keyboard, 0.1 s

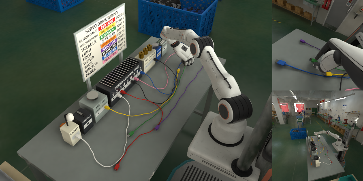R 359 1059 1449, 14 97 22, 84 0 -55, 1, tips 21 48 176, 23 80 178, 9 62 97, -14 57 87, -30 56 78. Base. Camera 1095, -1 67 74, 100 1 0

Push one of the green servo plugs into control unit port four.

> d9 r19 w7 x1 thumb -1 -1 0 index -1 1 0 middle 0 0 -2 ring -1 0 -1 little 0 0 -1
